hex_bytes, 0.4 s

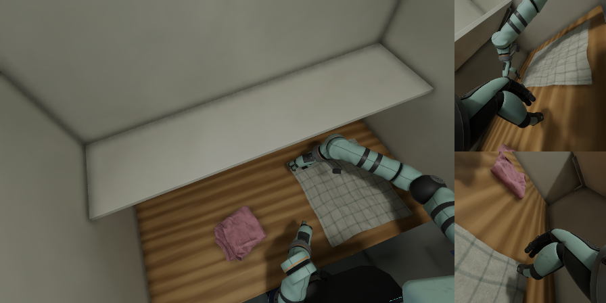R 198 939 469, -7 99 15, -100 -6 -8, 25, tips 13 21 104, 18 58 105, 3 58 105. L 164 896 186, 5 99 16, -35 17 -92, 25, tips 13 -21 104, 17 -58 105, 4 -58 105. Base. Camera 1003, -9 85 52, 99 11 0

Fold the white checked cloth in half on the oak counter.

81784F7F58157F57FCB0F8008008008008008008008008007BE83F7F78198187FAB238008008008008008008008008007FA81A804
